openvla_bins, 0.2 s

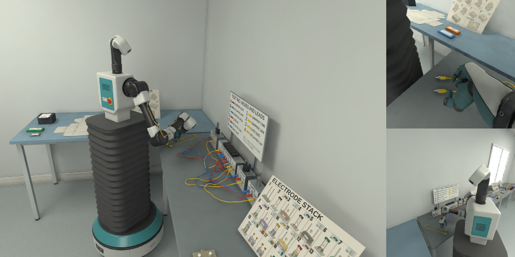R -158 95 1917, -41 90 16, -45 -35 82, 12, tips 17 28 106, 17 66 108, 6 43 74, -10 40 66, -21 39 60. Base. Camera 846, 4 -93 -37

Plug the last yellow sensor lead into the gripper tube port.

122 145 128 127 129 129 31 128 128 128 128 128 128 128 128 128 128 128 128 128 128 128 128 128 128
